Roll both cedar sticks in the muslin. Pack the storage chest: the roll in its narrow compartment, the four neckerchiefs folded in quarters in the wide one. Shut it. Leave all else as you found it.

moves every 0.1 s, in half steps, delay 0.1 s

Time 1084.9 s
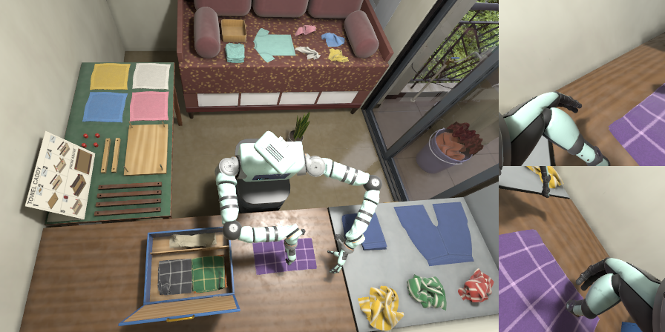C563 R586870311490599509520511403028t513519604i518560605m503559605e512817328 L642874303453588496500505600081t513511603i518411604m504410605e687812395

R563510554492500492500 L516512529483496523500
R563520550492500494500 L510516531485496519500
R563530548494500494500 L504520532487498517500
R562536545496500494500 L500522532487498517500
R562538543494500494500 L498524532487498517500
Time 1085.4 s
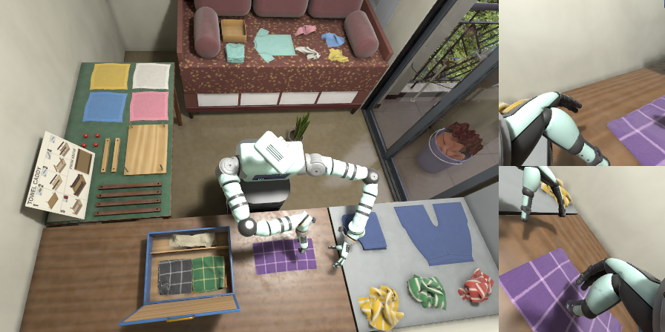C563 R605876325496600503520504402029t513519604i518560605m503559605e530821334 L645878310437576481494519598081t512511603i518411604m504410605e690824408

R560540541494500494500 L498524532485498519500e489602557
R558542541496500494500e562514541 L498522530485498517500e479608559
R544540530496500496500e550512535 L501516524489498513500e478582543
R525536519e529530526 L499510516e485550523
R510530509e511534517 L496504508498500504500
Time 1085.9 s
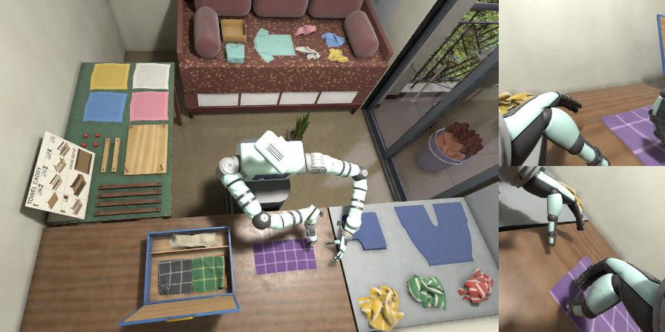C563 R619887334499600499520499402029t513519604i518560605m503559605e543825343 L646884317428564472488528595081t512511603i518411604m504410605e687843420

R502522502 L496498502
R498512502 L498496502500500500500
hold
L498496502
hold
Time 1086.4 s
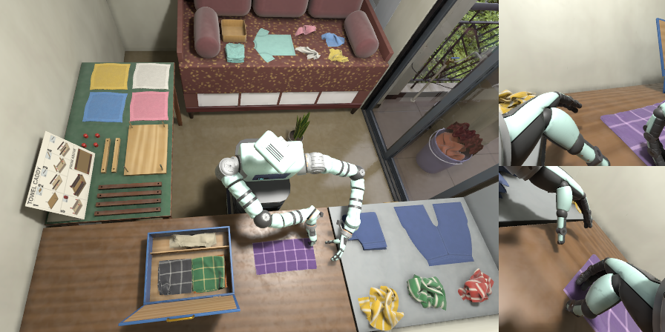C563 R621892335500600499520499402029t513519604i518560605m503559605e544831345 L646885317427563472488529595081t512511603i518411604m504410605e686846422

hold
hold
hold
L496496500
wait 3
R498498502
R498500502
R498502502
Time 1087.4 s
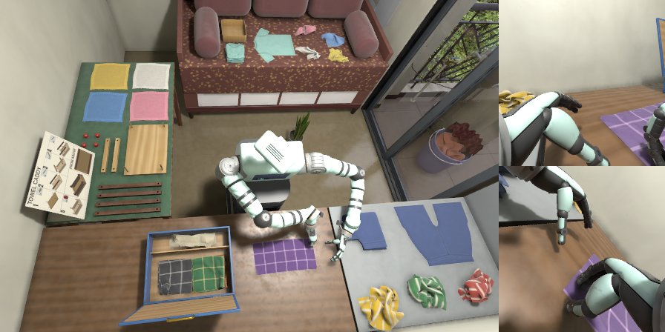C563 R621893335500600499520499402029t513519604i518560605m503559605e544831345 L645885317427563472488529595081t512511603i518411604m504410605e686846421

R498502502
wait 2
L498496502
R498498502
R498500502
R498502502
L498496502
R498502502500500500500
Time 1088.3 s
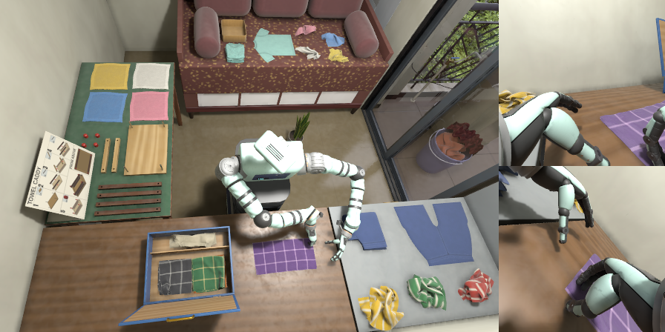C563 R621893335500600499520499402028t513519604i518560605m503559605e544831345 L645885317427563472488529595081t512511603i518411604m504410605e686846421

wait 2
Rt500505500i500496500m500496500
R498500500i500495500
Rt500505500m500496500
R498500500t500504500i500495500m500496500
R498500500t500504500i500495500m500496500
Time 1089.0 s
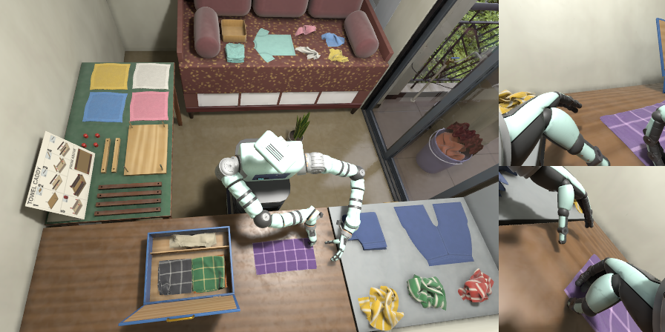C563 R621893334500600498520498402021t513523604i518557605m503556605e544831345 L645885317427563472488529595081t512511603i518411604m504410605e686846421

R498500500t500504500i500495500m500496500
Rt500504500i500494500m500496500
R498500500t500504500i500494500m500496500
Rt500504500i500494500m500496500
R498500500t500505500i500494499m500496500
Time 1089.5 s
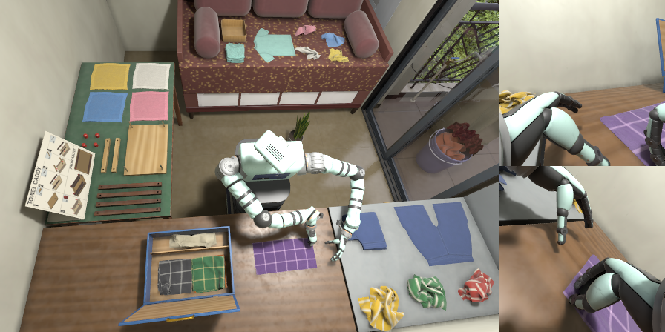C563 R621893333500600498520498402009t513528605i518550606m503550605e544831345 L645885317427563472488529595081t512511603i518411604m504410605e686846421

R498500500t500505500i500493499m500495500
R498500500t500505500i500494499m500495500
Rt500506499i500495499m500495500
R498500500t500506500i500496499m500495500
Rt500506499i500496499m500495500
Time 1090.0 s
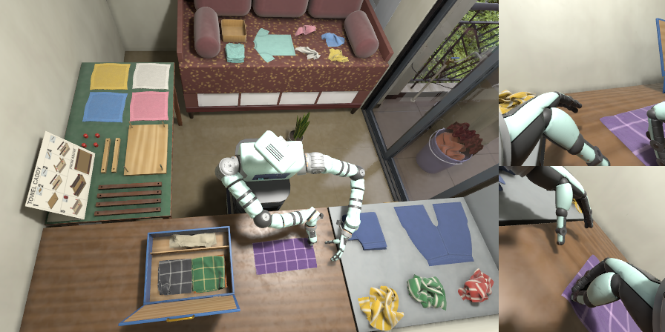C563 R621893333500600499520499402000t513534605i518542605m503543605e544831345 L645885317427563472488529595081t512511603i518411604m504410605e686846421

Rt500507499m500496500
Rt501508498i499497499m500498499
Rt501514495i498493497m501497498
Rt502522492i498488495m501494497
R496498500i499487495
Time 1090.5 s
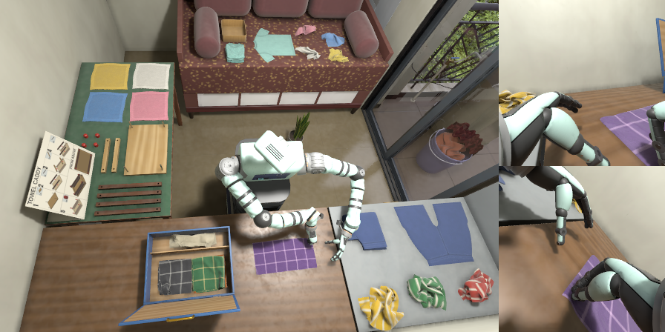C563 R621893333500600499520499402000t512537605i517542605m504539605e544831345 L645885317427563472488529595081t512511603i518411604m504410605e686846421

R496494500498500496500m500494497
R496488500497500490500
R494478498495502484500
R494472498493502482500t504521492
R494472496493502480500
